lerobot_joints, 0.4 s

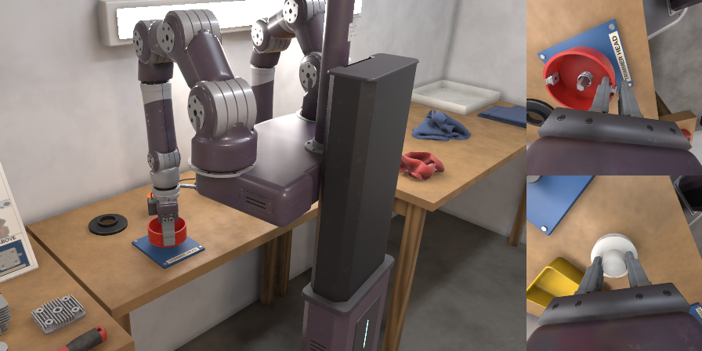R joints 19 33 74 73 -35 0 -35, 307 -275 841, -1 0 -100, -77 63 1, 41. L joints -18 45 45 97 0 -7 69, 315 105 861, -1 0 -100, -77 63 1, 20. Torso joints 859. Base. Camera -506 846 1558, 53 -74 -43, -80 -59 4
{"right_j1.pos": 18.9, "right_j2.pos": 33.2, "right_j3.pos": 73.6, "right_j4.pos": 73.5, "right_j5.pos": -35.1, "right_j6.pos": 0.4, "right_j7.pos": -34.7, "right_grip.pos": 44, "left_j1.pos": -18.2, "left_j2.pos": 45.4, "left_j3.pos": 45.3, "left_j4.pos": 97.2, "left_j5.pos": 0.0, "left_j6.pos": -7.4, "left_j7.pos": 68.9, "left_grip.pos": 21, "t1.pos": 859.2, "forward.pos": 0.0, "left.pos": 0.0, "turn_left.pos": 0.0}

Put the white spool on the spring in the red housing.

{"right_j1.pos": 18.8, "right_j2.pos": 26.3, "right_j3.pos": 63.6, "right_j4.pos": 90.3, "right_j5.pos": -34.7, "right_j6.pos": 0.4, "right_j7.pos": -34.9, "right_grip.pos": 41, "left_j1.pos": -18.0, "left_j2.pos": 36.2, "left_j3.pos": 44.0, "left_j4.pos": 104.4, "left_j5.pos": 0.3, "left_j6.pos": -4.2, "left_j7.pos": 66.7, "left_grip.pos": 21, "t1.pos": 859.3, "forward.pos": 0.0, "left.pos": -0.1, "turn_left.pos": 0.0}
